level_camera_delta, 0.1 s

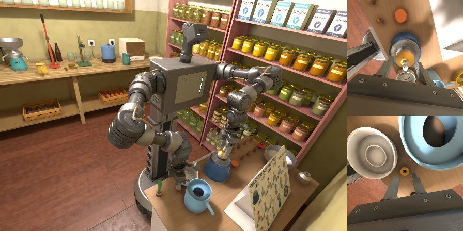R 102 771 559, 10 99 2, 19 0 -98, 35. L 340 644 697, 0 100 0, 7 0 -100, 60. Base. Camera 1685, 6 55 83, 99 -11 0

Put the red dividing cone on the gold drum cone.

R500500500 L520479514500500500500 B500500500
